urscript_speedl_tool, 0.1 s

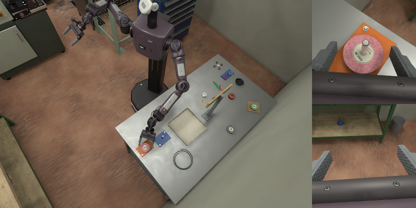R -612 1090 1116, -74 50 -45, -58 -15 80, 110. L -4 1486 398, -22 67 -71, -96 0 29, 88. Base. Camera 2352, 5 89 46, 100 -5 0

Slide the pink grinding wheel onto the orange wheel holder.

speedl(in_tool([0.000, 0.000, 0.000, 0.00, 0.00, 0.00]), a=5) # right
rq_move(0) # right
speedl(in_tool([0.033, 0.000, -0.226, 0.00, 0.00, 0.00]), a=5) # left
rq_move(0) # left
set_base([0.000, 0.000, 0.00])
